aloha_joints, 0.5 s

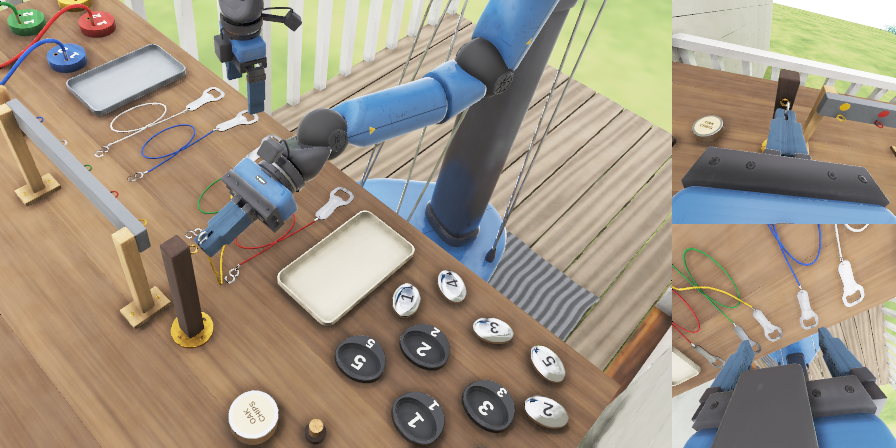R joints -25 25 85 0 -110 25, 531 -5 122, 0 0 -100, 0 -100 0, 94. L joints 7 14 83 -24 -27 -155, 721 339 173, 90 30 -31, 31 -95 0, 3. Torso joints 784. Camera 839 829 833, -34 -53 -78, -89 46 8
[0.128, 0.242, 1.441, -0.412, -0.465, -2.712, 0.03, -0.437, 0.435, 1.477, 0.000, -1.911, 0.437, 1.00, 0.784]

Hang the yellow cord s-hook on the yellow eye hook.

[-0.020, 0.261, 1.385, -0.681, -0.505, -2.422, 0.00, -0.436, 0.436, 1.473, 0.000, -1.910, 0.436, 1.00, 0.784]
